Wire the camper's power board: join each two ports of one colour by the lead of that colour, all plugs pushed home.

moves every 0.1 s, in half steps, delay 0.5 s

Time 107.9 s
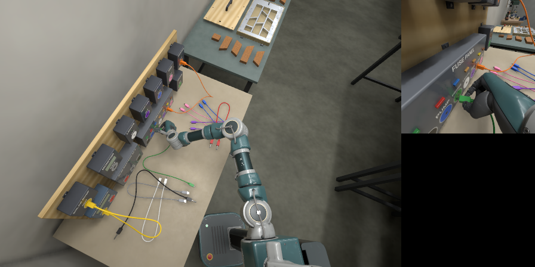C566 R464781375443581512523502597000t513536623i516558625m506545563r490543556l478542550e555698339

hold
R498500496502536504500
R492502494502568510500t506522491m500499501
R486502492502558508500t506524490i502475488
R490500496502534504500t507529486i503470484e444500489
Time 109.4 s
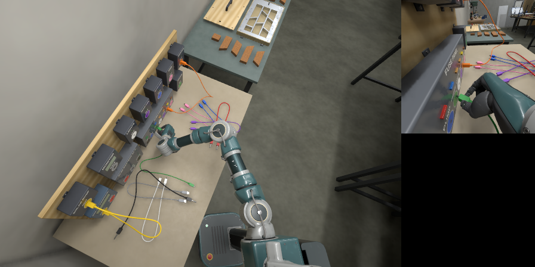C566 R464782375449578536560502580001t518536624i516558625m507546562r489543555l478542550e542699336

R524498488t505545471i511456468
R524496490t503540477i509460474m500501499
R516496494t502532484i508465480m500501498r500501499l500500499
R508498496t500523490i506470485r500501498
Rt500518493i505475489r500501499
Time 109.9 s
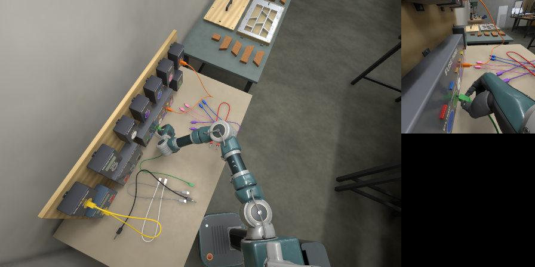C566 R464782374449578536560502580000t518536624i516558625m507545563r489543555l478542550e542699335

Rt500520492m500500501l501500501
R502498498r500500501
R502498498500496500500
R498500504498474496500
R496500512496454492500
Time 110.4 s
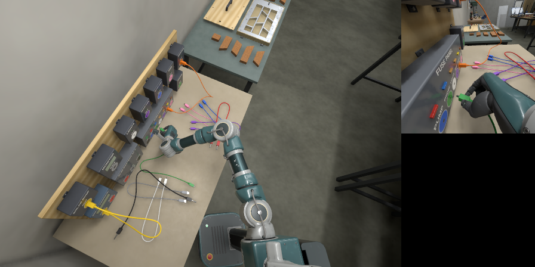C566 R468782373449578536560502580001t517537624i516559625m507546561r490544554l477542549e545698337

R496500512498458492500t501524490i505474488r500499500
R496498506500474496500t501529486i506469484
R492498502t501528487i506470485
R492498502t500521491i504477489
R492498500
